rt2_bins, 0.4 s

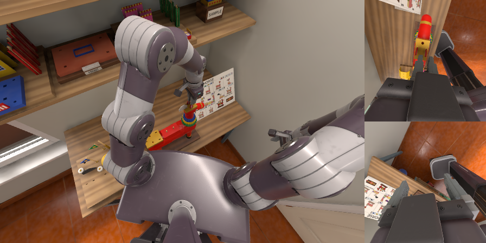R 258 -394 399, 0 -1 -100, -100 3 0, 94. L 422 32 471, 1 0 -100, -76 -65 -1, 14. Base. Camera 5 8 1045, 45 8 -89, 17 -99 0

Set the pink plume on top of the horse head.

0 128 128 128 128 128 128 0 105 187 135 128 128 128 168 128 128 128
